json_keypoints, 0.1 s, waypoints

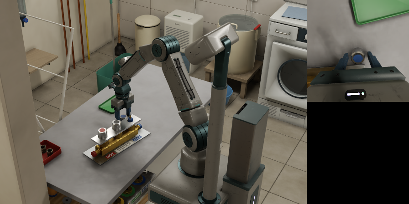R 543 -125 27, 0 1 -100, -17 -98 -1, 60. Base. Camera -638 1404 1387, 46 -70 -55, -84 -55 0
{"arm": {"points": [543.5, -126.2, 147.3, 549.9, -86.0, 27.6, 535.9, -164.8, 27.1]}, "base": [0.0, 0.0, 0.000]}

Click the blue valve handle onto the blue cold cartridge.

{"arm": {"points": [543.7, -124.9, 138.2, 550.2, -86.1, 18.0, 535.7, -164.8, 18.4]}, "base": [0.0, 0.0, -0.001]}
